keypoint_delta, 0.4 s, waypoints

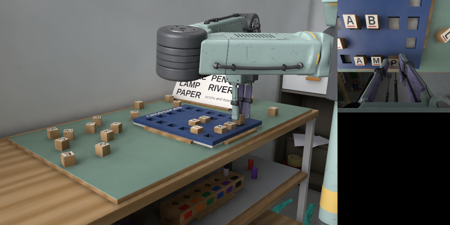R 204 267 966, 0 100 0, 70 0 72, 25. Base. Camera 335, 0 27 96, 100 1 0

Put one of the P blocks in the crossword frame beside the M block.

R501508500506501506493501493 B500500500
